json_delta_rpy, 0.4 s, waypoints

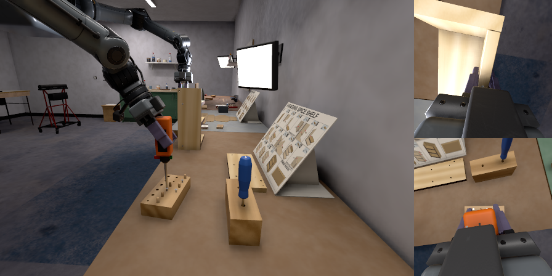R 474 -321 1062, 56 -12 -82, -21 -98 0, 46. L 545 265 1137, -7 -29 -95, -97 23 0, 22. Base. Camera 487 -873 1227, 16 95 -28, 99 -17 2

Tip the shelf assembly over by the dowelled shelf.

{"right": {"position": {"x": 1.4, "y": -0.8, "z": 8.0}, "rotation": {"roll": -0.1, "pitch": -0.2, "yaw": 0.0}, "grip": 0.38}, "left": {"position": {"x": 1.1, "y": 0.4, "z": 1.3}, "rotation": {"roll": -0.1, "pitch": -0.2, "yaw": 0.0}, "grip": 0.00}, "base": {"forward": 0.2, "left": 0.0, "turn_left": 0.0}}
